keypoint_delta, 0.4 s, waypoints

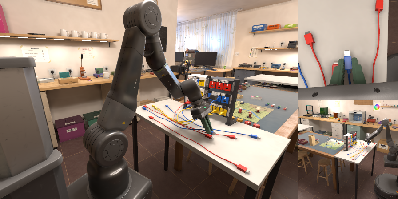R 282 341 595, 37 87 -34, -68 0 -74, 14. Base. Camera 399, 0 30 95, 100 0 0

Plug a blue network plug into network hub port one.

R499430543510499543545499555 B500500500
